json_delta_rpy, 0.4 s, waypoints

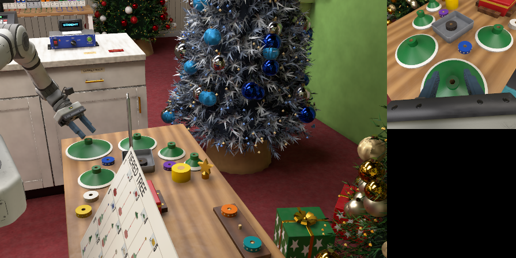R 480 451 796, 40 -66 -64, -86 -52 0, 48. Camera 83 -911 1429, 49 77 -41, 84 -54 0

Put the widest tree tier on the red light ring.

{"arm": {"position": {"x": 0.0, "y": 0.2, "z": -30.5}, "rotation": {"roll": 0.2, "pitch": -0.1, "yaw": 0.2}}}
